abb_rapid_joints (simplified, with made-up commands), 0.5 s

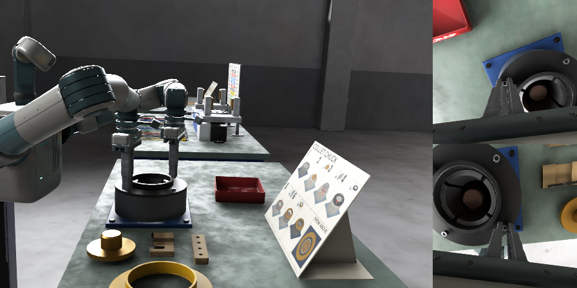R joints 120 30 -99 129 -66 79 100, 415 -89 118, 1 0 -100, -8 -100 0, 11. L joints 109 27 -93 109 108 -90 -101, 529 77 117, -1 0 -100, -4 -100 0, 11. Torso joints 545. Base. Camera 756 -1365 520, -6 98 -20, 100 7 5
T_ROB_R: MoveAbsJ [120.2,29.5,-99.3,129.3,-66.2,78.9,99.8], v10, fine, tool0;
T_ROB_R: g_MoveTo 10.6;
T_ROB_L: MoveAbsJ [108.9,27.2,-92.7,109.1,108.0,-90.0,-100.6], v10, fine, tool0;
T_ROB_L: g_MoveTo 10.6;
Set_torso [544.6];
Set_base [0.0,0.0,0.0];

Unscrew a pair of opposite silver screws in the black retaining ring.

T_ROB_R: MoveAbsJ [111.5,30.0,-89.2,129.1,-68.5,87.5,30.7], v100, fine, tool0;
T_ROB_R: g_MoveTo 0.0;
T_ROB_L: MoveAbsJ [115.4,26.7,-101.2,109.2,111.3,-83.4,-29.6], v80, fine, tool0;
T_ROB_L: g_MoveTo 0.0;
Set_base [0.0,-0.1,0.0];
